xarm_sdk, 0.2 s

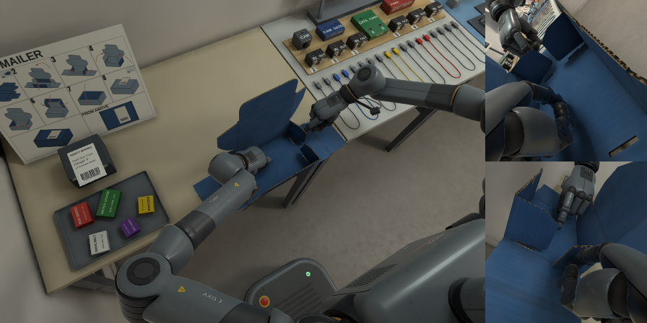R 547 -235 875, -2 14 -99, 19 97 14, 0, tips 35 77 95, 29 108 121, 6 40 64, -13 38 59. L 524 31 859, 17 -6 -98, -15 99 -8, 0, tips 36 -77 94, 29 -109 121, 6 -40 64, -13 -38 60. Base. Camera 213 316 1791, 34 -26 -90, -49 -87 7
right.set_servo_cartesian([547.0, -235.5, 875.3, 172.1, -2.7, 169.6])
right.set_gripper_position(0)
right.move_thumb(35.0, 77.3, 94.8)
right.move_index(29.4, 108.5, 120.8)
right.move_middle(5.6, 40.1, 64.5)
right.move_ring(-13.0, 37.6, 59.4)
left.set_servo_cartesian([523.6, 30.7, 859.1, -175.1, 8.9, -170.8])
left.set_gripper_position(0)
left.move_thumb(35.5, -77.0, 94.4)
left.move_index(29.5, -109.5, 121.1)
left.move_middle(5.6, -40.2, 64.2)
left.move_ring(-13.0, -37.7, 59.6)
base.move(0.0, 0.0, 0.0)

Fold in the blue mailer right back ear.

right.set_servo_cartesian([543.3, -204.2, 868.4, 167.6, 2.2, 170.1])
right.move_thumb(35.6, 78.0, 94.4)
right.move_index(29.6, 109.6, 120.4)
right.move_middle(5.6, 40.1, 64.4)
right.move_ring(-12.8, 37.6, 59.5)
left.set_servo_cartesian([523.1, 33.0, 845.3, -178.5, 8.8, -171.3])
left.move_thumb(35.2, -77.1, 94.7)
left.move_index(28.5, -101.5, 124.1)
left.move_middle(5.6, -40.2, 64.1)
left.move_ring(-12.8, -37.7, 59.5)
